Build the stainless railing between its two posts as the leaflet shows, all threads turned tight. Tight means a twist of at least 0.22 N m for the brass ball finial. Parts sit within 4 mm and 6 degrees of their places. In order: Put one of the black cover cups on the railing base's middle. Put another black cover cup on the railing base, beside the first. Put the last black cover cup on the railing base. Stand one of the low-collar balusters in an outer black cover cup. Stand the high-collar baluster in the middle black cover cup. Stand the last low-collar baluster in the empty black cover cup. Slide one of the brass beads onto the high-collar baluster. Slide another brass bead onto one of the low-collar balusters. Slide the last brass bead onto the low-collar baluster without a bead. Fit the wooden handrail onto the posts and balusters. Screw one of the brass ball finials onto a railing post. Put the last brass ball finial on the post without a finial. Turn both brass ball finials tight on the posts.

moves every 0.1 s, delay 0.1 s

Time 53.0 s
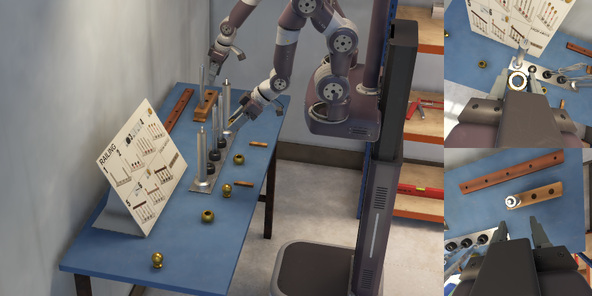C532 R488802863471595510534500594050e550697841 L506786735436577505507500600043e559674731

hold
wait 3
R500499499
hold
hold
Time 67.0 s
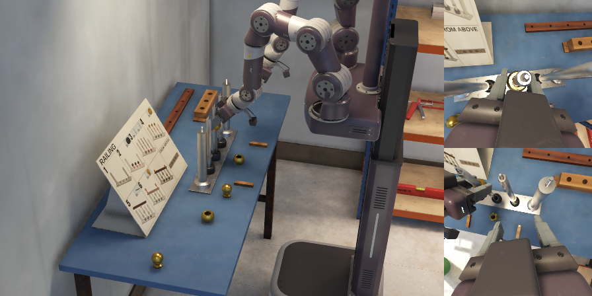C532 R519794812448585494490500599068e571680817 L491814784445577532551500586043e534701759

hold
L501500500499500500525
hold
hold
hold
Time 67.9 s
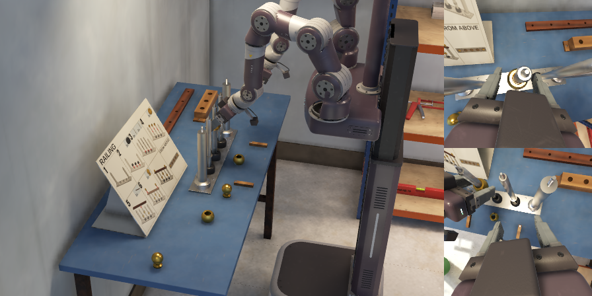C532 R518796810448585493488500599068e570681816 L493813783445577531550501586068e535700759

R500535469499491506500 L526497459500493500500
R500538468498490505500 L513503450500487500500
R500539469498490505500 L501509444500483500500
R501539470498491505500 L494512441500481500500e480514468
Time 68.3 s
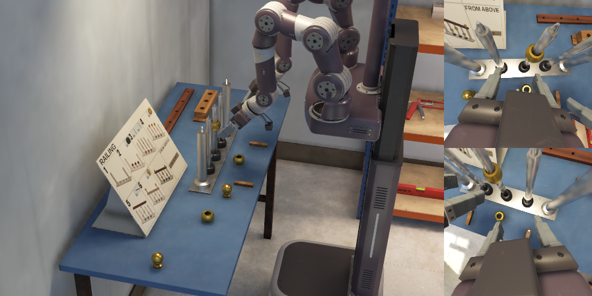C532 R518810798443581486476500597068e559695808 L503812767442577526542501591068e536699752

R501539471498491505500e481546475 L493514441500481500500e479516467
R501537473498492505500 L493516441500480500500
R501533476498493504500 L493517441499480501500
R502525482498495503500 L494518442499480500500
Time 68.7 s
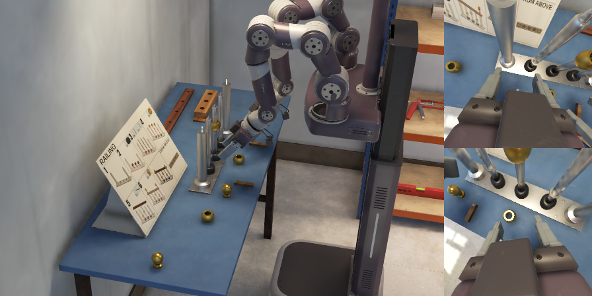C532 R517827785440577477464500593068e551714798 L499818742438577510516500599068e527705738

R502518487498496502500 L494519443499481500500
R502509494 L494521444499481500500
R501502498 L494522445499482501500
L495522448500483500500
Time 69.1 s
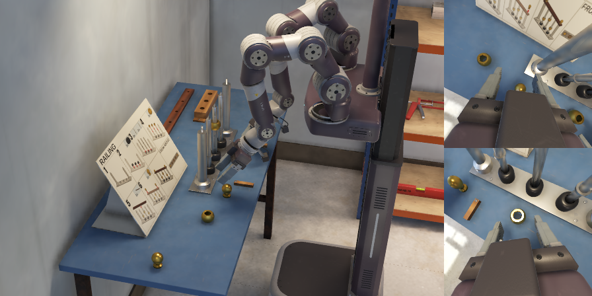C532 R518836779440575472459501591068e549724794 L496827719437577493489500599068e523714722

L496521452500485500500
L498517462499489500500
L499512474499492500500
L499505487
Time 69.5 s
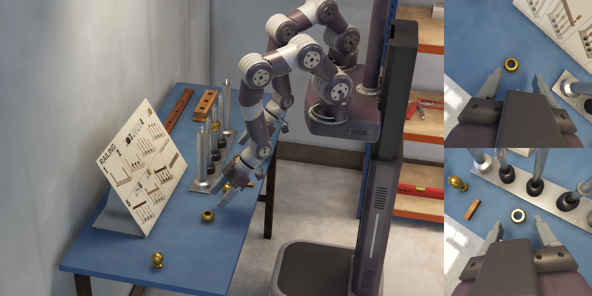C532 R518836779440575472459501591068e549724794 L494836699440577480469500595068e522722708

L500501495
hold
hold
hold
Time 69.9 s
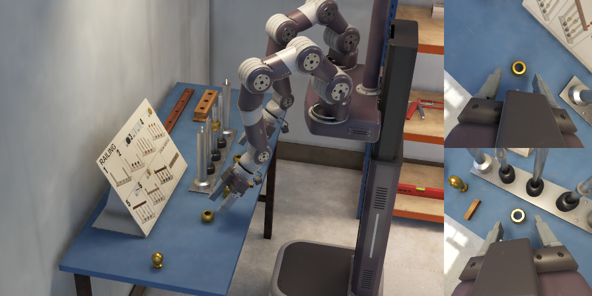C532 R518836779440575472459501591068e549724794 L493837695440577478465500594068e522724706

hold
hold
L501498502
R501499502 L501498503
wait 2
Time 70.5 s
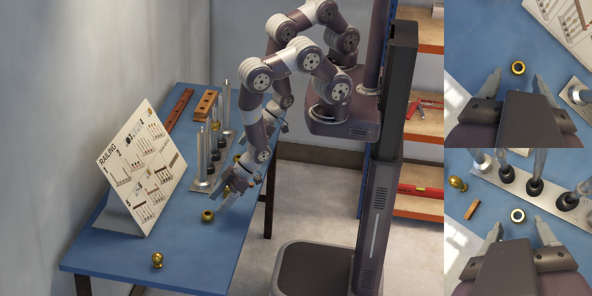C532 R518836779440575472459501591068e549724794 L493837696441577478465500594068e522724707

R501500500 L501499500
R500501499500500501500 L500501500
R494509497 L493508498
R487517495 L486516496
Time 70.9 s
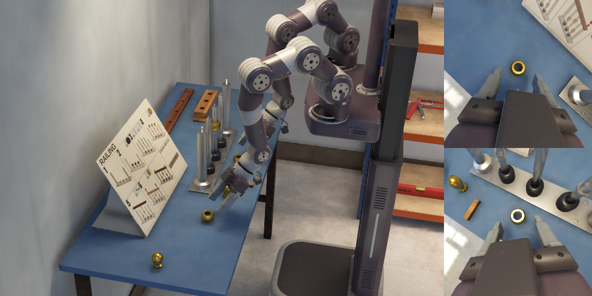C532 R517836779439574472459501591068e549724794 L493838696441577478465500594068e522724707

R485519494 L484519495
R487516495 L486517496
R491512496 L490512497
R494509497 L494508498
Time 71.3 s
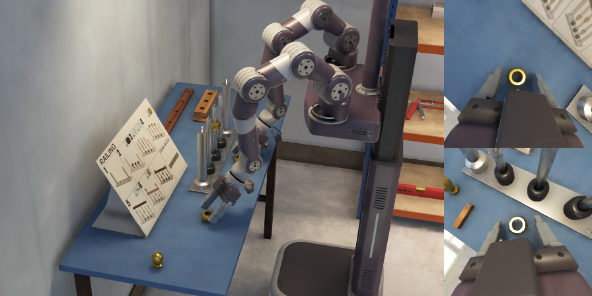C532 R511844776439574472459501591068e547732793 L486846694441577478465500594068e520732706

R497505499 L497504499
hold
L501499500
hold
R501499500
hold
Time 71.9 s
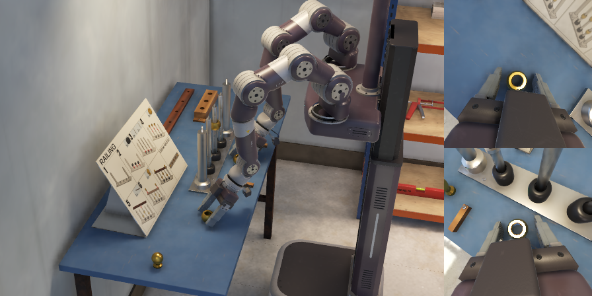C532 R509846776439574472459501591068e546735793 L484848693441577478465500594068e519734706

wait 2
R501499501500500500460 L501498501500500501460
R501499501500500500460 L501498501500500501460
R501499500500500500460 L501499500500500500460
R501499500500500500460 L501499500500500500460
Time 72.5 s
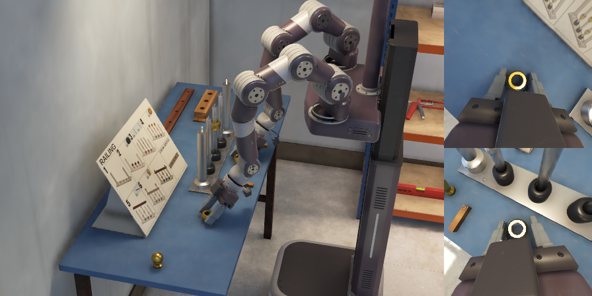C532 R509846776439574472459501591043e546735792 L484848693440577478466500594042e519734706

R501499500500500500490 L501499500500500500490
R501499501500500500490 L501499501500500500490
R500490501499501500490 L501494501500500500490
R499474503 L501485501
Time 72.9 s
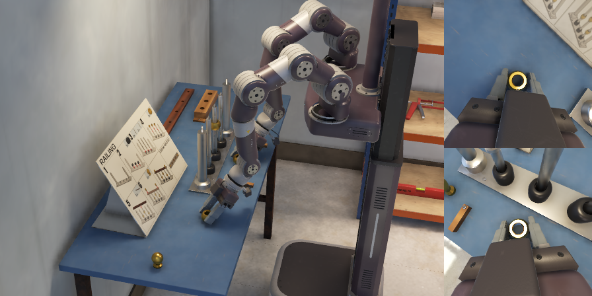C532 R509846776439574472459501591043e546735792 L484848693440577478466500594042e519734706

R498459506500502501500 L501480500
R496450510500503501500 L501482501
R493446513500504500500 L501487501
R491445514500504500500
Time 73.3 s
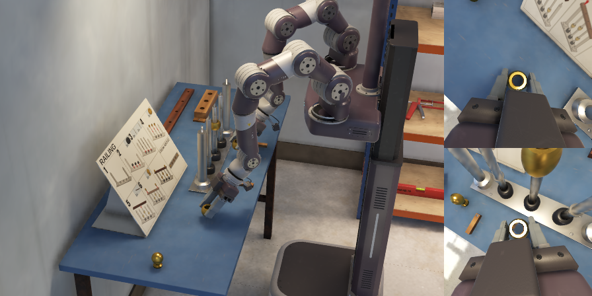C532 R508828779438574474462501593043e548720795 L484841693440577478466500594042e520728706

R491445515500504500500
R491445515500505500500
R492446515500505500500
R492446515500505500500
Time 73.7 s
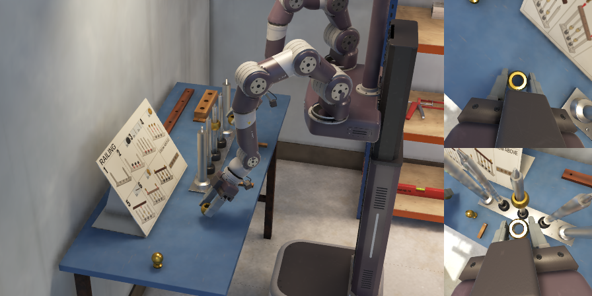C532 R504805785437574478468501595043e556698803 L484841693440577478466500594042e520727706

R491448518500505500500
R489454521500506500500
R486466526500508500500
R482483530500509500500
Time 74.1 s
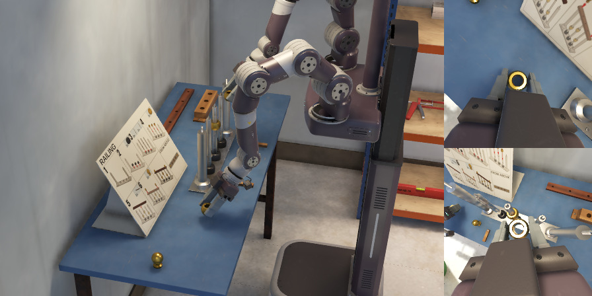C532 R500785793435574482475501597043e568683811 L484841693440577478466500594042e520727706

R483496529500508500500
R487502523501507500500
R493501514
R498500506500502501500
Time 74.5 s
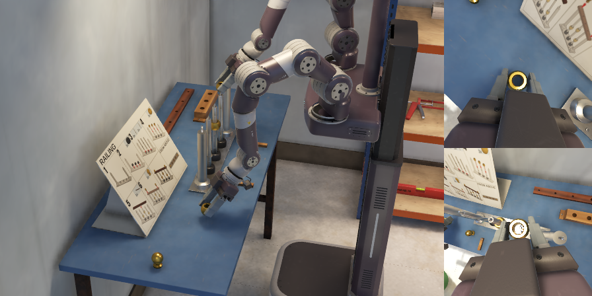C532 R493783804434574490486501599043e568681815 L484841693440577478466500594042e520727706

hold
R502499501
hold
hold
R501506502
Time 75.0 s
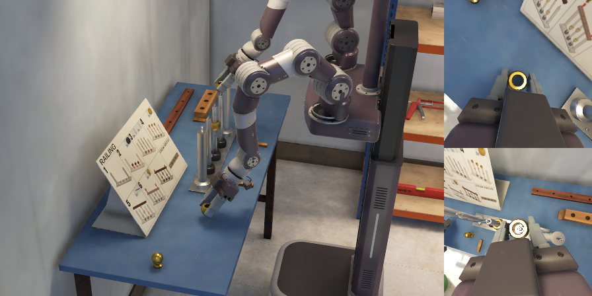C532 R493783804433574490487501599043e567682815 L484841693440577478466500594042e520727706

R501513502
R501512502
R501507501
R501505501
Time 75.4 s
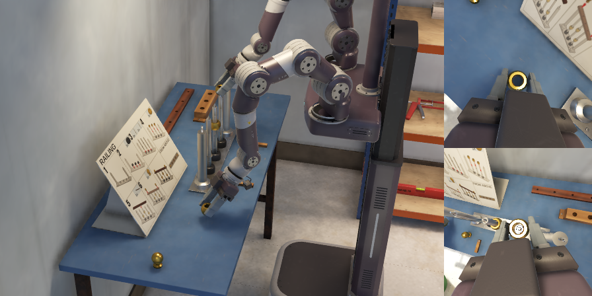C532 R493788805433574490487501599043e564684815 L484841693440577478466500594042e520727706

R502505501
R502506501
R502506501
R501504501
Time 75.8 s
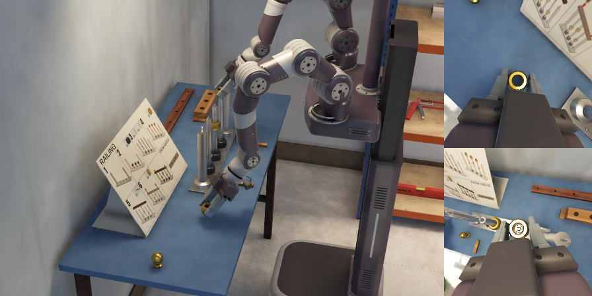C532 R493790805433574490487501599043e562686815 L484841693440577478466500594042e520727706

hold
hold
hold
R502513501
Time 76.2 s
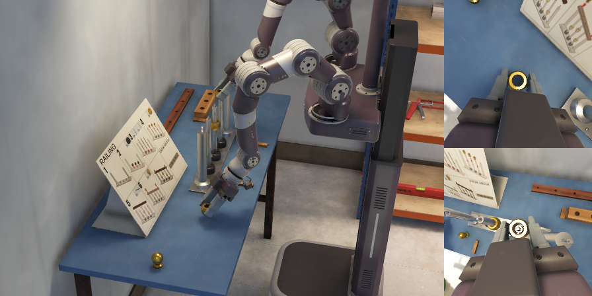C532 R493792805433574490487501599043e561687815 L484841693440577478466500594042e520727706

R501528501501500500500
R501539501
R501543500
R502544501
